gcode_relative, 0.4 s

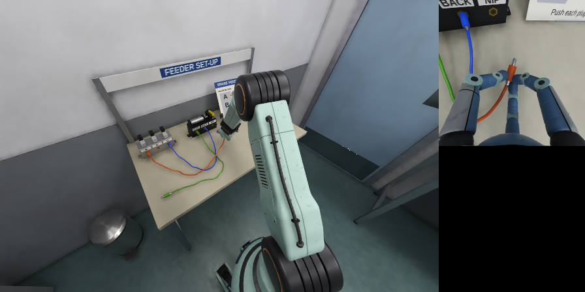R 591 -279 72, 54 -32 -78, -65 -75 -14, 6, tips 0 -16 145, 3 7 143, -7 7 143. Base. Camera 38 163 682, 57 -41 -71, -58 -81 0

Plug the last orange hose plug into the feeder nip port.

G91 G1 X46.2 Y-7.4 Z-9.3 A-0.8 B3.6 C16.6 S24.9
